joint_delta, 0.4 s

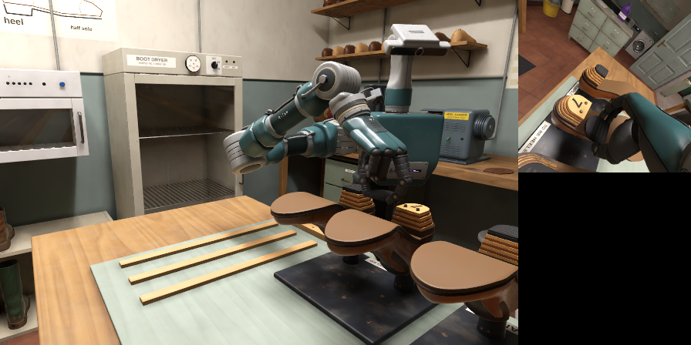R joints 79 60 -48 109 88 -85 11, 515 -192 1036, 1 1 -100, 81 59 1, 40, tips 15 19 125, 24 73 126, 6 74 125, -10 43 56, -22 42 51. Torso joints 582. Base. Camera 1098 -396 1208, -97 -3 -23, -3 100 1

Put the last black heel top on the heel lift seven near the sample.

R513470484513480498541486t500504499i499496500m500499499r500499504l501498503 T498 B500500500
